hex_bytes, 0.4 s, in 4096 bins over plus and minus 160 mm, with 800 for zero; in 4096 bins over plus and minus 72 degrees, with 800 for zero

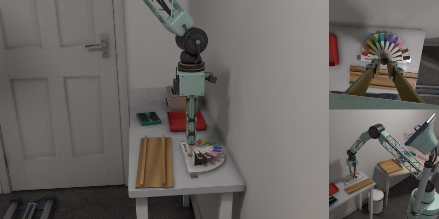R 83 556 1230, 0 100 0, -1 0 -100, 26. Base. Camera 649, -1 35 94, 100 2 0

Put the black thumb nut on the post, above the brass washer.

8007F68028007FFBE3E54800800800
